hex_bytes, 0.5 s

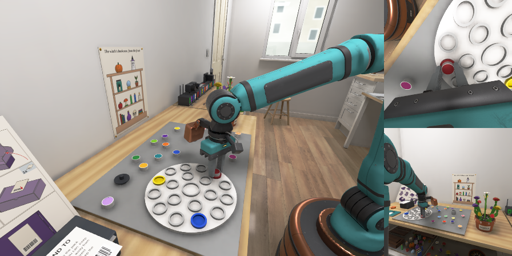R 87 376 481, -1 100 0, -78 -1 -63, 28. Camera 417, 1 42 91, 100 -2 0

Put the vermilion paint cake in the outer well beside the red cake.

8017F77A1817801803945
